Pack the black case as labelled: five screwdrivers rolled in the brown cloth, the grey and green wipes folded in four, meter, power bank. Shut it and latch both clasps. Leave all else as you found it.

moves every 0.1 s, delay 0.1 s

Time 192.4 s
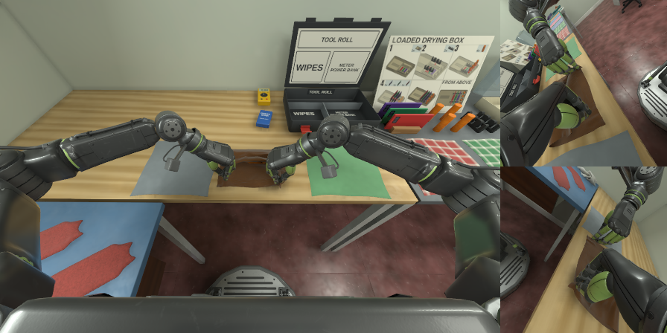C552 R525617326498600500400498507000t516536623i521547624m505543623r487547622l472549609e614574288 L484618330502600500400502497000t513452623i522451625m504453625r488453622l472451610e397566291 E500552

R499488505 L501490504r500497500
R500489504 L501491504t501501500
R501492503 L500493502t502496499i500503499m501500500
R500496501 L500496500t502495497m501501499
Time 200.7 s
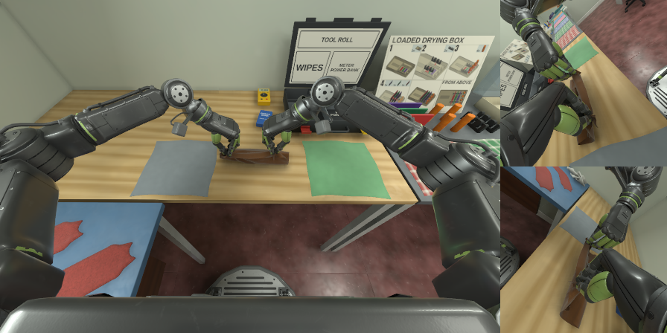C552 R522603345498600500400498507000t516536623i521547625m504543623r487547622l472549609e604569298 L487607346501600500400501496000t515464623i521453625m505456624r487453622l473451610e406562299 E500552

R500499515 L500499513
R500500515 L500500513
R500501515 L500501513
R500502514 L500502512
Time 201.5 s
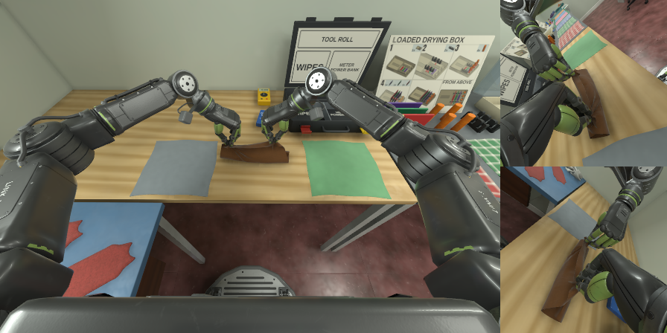C552 R522605359498600500400498507000t516536623i521547625m504543623r487547622l472549609e596568303 L487609358501600500400501496000t515464623i521453625m505456624r487453622l473451610e413562303 E500552

R501508512 L501507510
R500509510 L500508510
R500509509 L500507508
R500508508 L500507507
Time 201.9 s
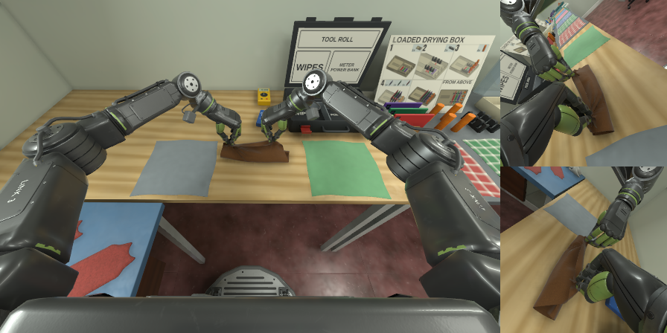C552 R522609364498600500400498507000t516536623i521547625m504543623r487547622l472549609e591569305 L487613363501600500400501497000t515464623i521453625m505456624r487453622l473451610e418564305 E500552

R500505505 L500504504
L500501501
hold
hold
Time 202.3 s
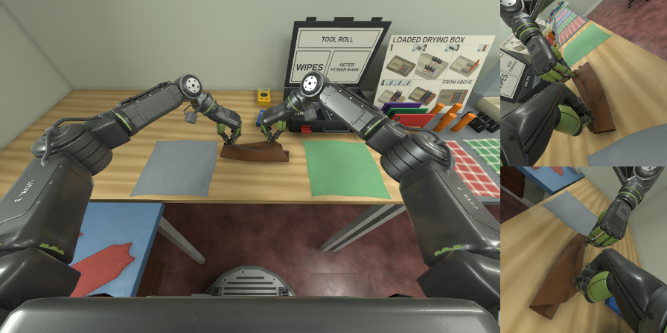C552 R522611367498600500400498507000t516536623i521547625m504543623r487547622l472549609e589570306 L487615364501600500400501497000t515464623i521453625m505456624r487453622l473451610e420565306 E500552

R501499499
R501501500 L500500500
R500504502 L500503501
R499506503 L500505502
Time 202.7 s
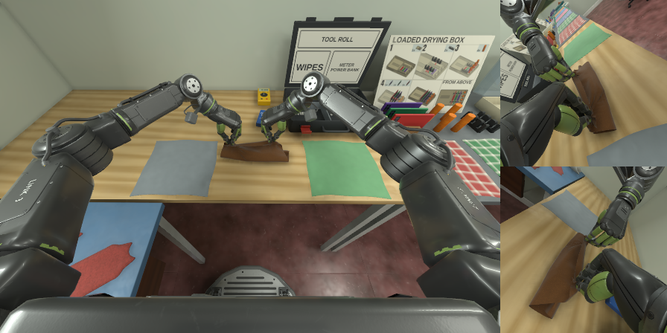C552 R522612367498600500400498507000t516536623i521547625m504543623r487547622l472549609e589570306 L487615365501600500400501497000t515464623i521453625m505456624r487453622l473451610e420565306 E500552

R500507503 L500506503
R500508503 L500506503
R500508503 L500506502
R500508502 L500506501
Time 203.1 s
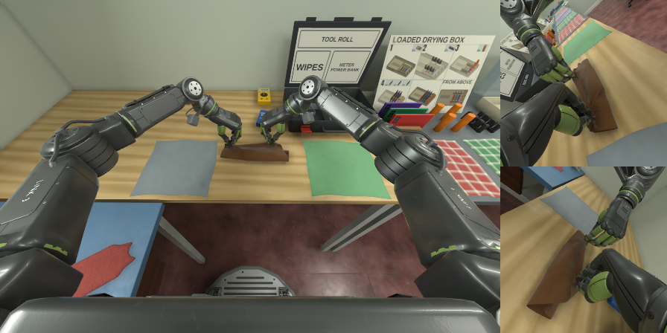C552 R522616369498600500400498507000t516536623i521547625m504543623r487547622l472549609e587572306 L487618366501600500400501497000t515464623i521453625m505456624r487453622l473451610e422566306 E500552

R500507502 L500506501
R501508501 L500506501
R500508501 L500506501
R500506500 L500505500
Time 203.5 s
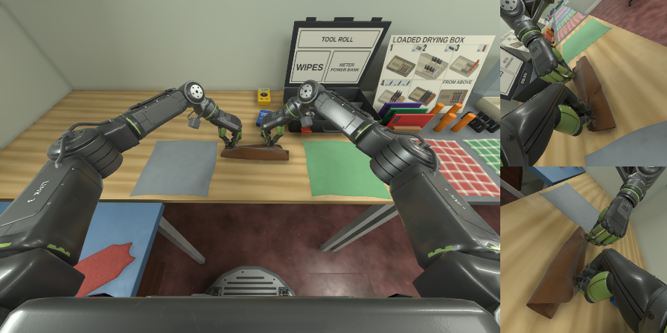C552 R522620370498600500400498507000t516536623i521547625m504543623r487547622l472549609e585573307 L487621367501600500400501497000t515464623i521453625m505456624r487453622l473451610e423568306 E500552

R500502499
L500500499
R500499499
hold
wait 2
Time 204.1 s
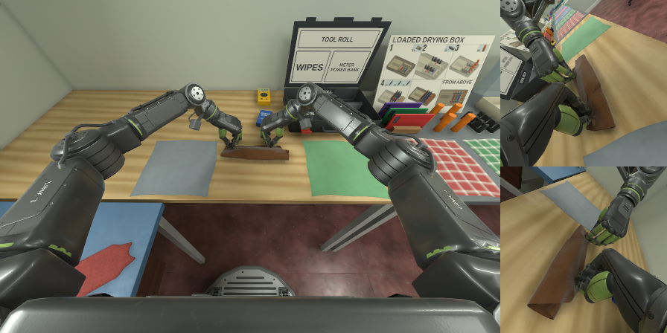C552 R522621370498600500400498507000t516536623i521547625m504543623r487547622l472549609e584574307 L487623368501600500400501497000t515464623i521453625m505456624r487453622l473451610e424569306 E500552

hold
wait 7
R500500499501500500500t504534483 L500500499501500500500t505463481i497522488
R500501499502500499500t503528488i498485493m500498498r500503500l500503500 L499501499502500500500t504470487i498515492m500503497r500497500l499498500
R502501498503500499500t500510497i500504500m500511501r500507499l500507500e505498499 L498501498503500500500t501489497i500496500m499491500r500492500l499491500
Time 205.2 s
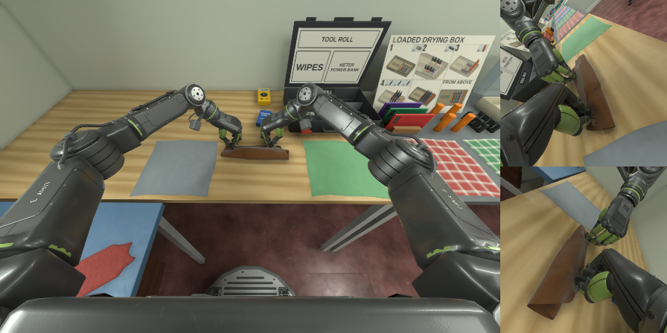C552 R522622371498600501400498507000t516536623i521547625m504543623r487547622l472549609e584574307 L487623368501600501400501497000t515464623i521453625m505456624r487453622l473451610e424569306 E500552

R504500498503500500500t499501501i500509500m500513501r500508500l500509500 L496500498503500500500t500499501i500492500m499488501l500490500
R505498499503501500500t499490502i500519501m500523503r500514500l500517500 L496499498503500500500t500511501i500482500m499479502r500486500l500481500
R505499499503501500500t500494502i500513499m500510502r500508500l500506500 L495499499503500500500t501508502i500489500m500489501r500492500l500494500
R504499498503500500500t500485501i500517499m500514501r500515500l501510500 L496499499503500500500t500515501i500480499m500486500r500488499l500491500e495498498
